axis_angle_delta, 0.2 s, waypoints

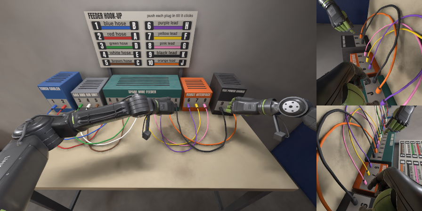R 565 -363 128, 72 -15 -68, 19 98 -1, 25, tips 15 19 124, 15 74 125, 7 43 74, -10 40 66, -22 39 60. L 562 -20 128, 73 9 -68, -12 99 0, 25, tips 15 -19 124, 15 -75 125, 7 -43 74, -10 -40 65, -22 -39 59. Base. Camera 109 -1 516, 79 1 -62, 1 -100 0

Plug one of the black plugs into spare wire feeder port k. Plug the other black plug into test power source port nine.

right position: -8.0 -0.1 -2.0; rotation: 0.00 -0.01 -1.00 11.1; gripper: 2.5; thumb: 0.0 -0.2 0.0; index: 0.0 0.0 0.0; middle: 0.0 0.1 -0.1; ring: 0.0 0.0 -0.1; little: 0.0 0.0 0.0
left position: -8.6 9.4 -2.0; rotation: 0.03 0.01 1.00 9.4; thumb: 0.0 0.0 0.0; index: 0.1 0.0 0.0; middle: 0.0 0.0 0.0; ring: 0.0 0.0 0.0; little: 0.0 0.0 -0.1
base: 0.0 0.0 0.0
